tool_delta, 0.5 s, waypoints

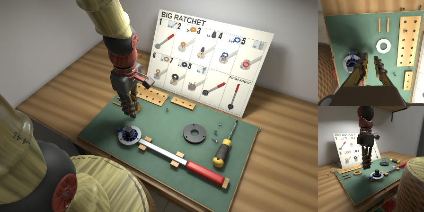R -127 574 495, -4 100 2, 51 1 86, 18. Camera 654, -4 75 66, 100 6 0

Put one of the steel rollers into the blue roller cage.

R456634500500495498500
